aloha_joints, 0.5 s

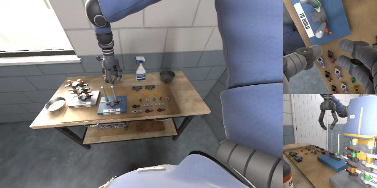R joints 128 18 -117 112 -63 28 -144, 670 14 269, 0 1 -100, 83 -56 -1, 25, tips 0 -25 176, 15 23 178, -15 23 178. Torso joints 698. Base. Head -15 45. Camera 135 -25 656, 67 -18 -72, -26 -97 0
[2.232, 0.311, -2.034, 1.949, -1.105, 0.489, -2.511, 0.17, 0.000, -0.025, 0.176, 0.015, 0.023, 0.178, -0.015, 0.023, 0.178, 0.698, 0.000, 0.000, 0.000, -0.264, 0.792]

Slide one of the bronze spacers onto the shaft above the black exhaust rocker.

[2.126, 0.462, -2.099, 2.050, -1.107, 0.316, -2.012, 0.17, 0.000, -0.025, 0.177, 0.015, 0.022, 0.177, -0.015, 0.023, 0.178, 0.699, 0.000, 0.000, 0.000, -0.263, 0.792]
